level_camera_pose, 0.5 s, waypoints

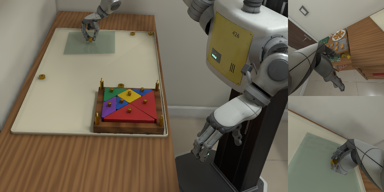R -228 768 1609, 0 100 0, -95 0 32, 13, tips 16 34 134, 27 64 136, 6 62 134, -11 44 64. L 219 576 631, 0 100 0, 90 0 43, 104, tips 9 10 133, 25 -112 135, 6 -113 135, -11 -113 131. Base. Camera 810, 3 57 82, 100 -6 0
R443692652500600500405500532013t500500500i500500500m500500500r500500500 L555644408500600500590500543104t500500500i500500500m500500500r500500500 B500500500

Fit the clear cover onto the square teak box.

R445677647500600500405500532000t503529489i495481493m500488494r500502496
